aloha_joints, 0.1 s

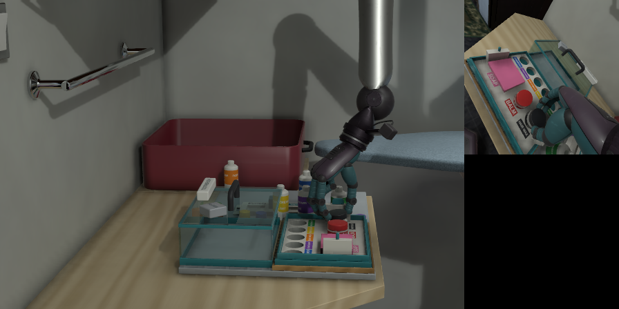R joints 12 69 17 119 -16 -28 -36, 403 107 66, -8 -8 -99, 72 69 -11, 34, tips 15 21 124, 24 70 125, 6 69 125, -10 42 56, -22 42 51. Torso joints 856. Base. Camera -86 1557 541, 44 -87 -23, -90 -44 -2
[0.206, 1.199, 0.303, 2.082, -0.282, -0.490, -0.632, 0.35, 0.015, 0.021, 0.124, 0.024, 0.070, 0.125, 0.006, 0.069, 0.125, -0.010, 0.042, 0.056, -0.022, 0.042, 0.051, 0.856, 0.000, 0.000, 0.000]

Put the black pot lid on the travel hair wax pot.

[0.289, 1.264, 0.321, 2.098, -0.387, -0.607, -0.646, 0.20, 0.014, 0.030, 0.123, 0.024, 0.065, 0.124, 0.006, 0.065, 0.124, -0.010, 0.043, 0.056, -0.021, 0.041, 0.052, 0.856, 0.000, 0.000, 0.000]
